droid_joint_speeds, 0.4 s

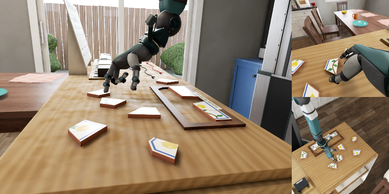R joints -8 81 90 -34 66, 643 122 60, 28 60 -75, 74 -63 -22, 49, tips 15 3 125, 16 91 126, 7 43 74. Torso joints 936. Camera 726 674 203, -26 -92 -29, -96 26 3

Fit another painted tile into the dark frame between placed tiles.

[-0.07, 0.15, -0.27, 0.12, -0.01, 0.50, 0.000, 0.000, 0.000, 0.000, 0.000, 0.000, 0.000, 0.000, 0.000, 0.000]
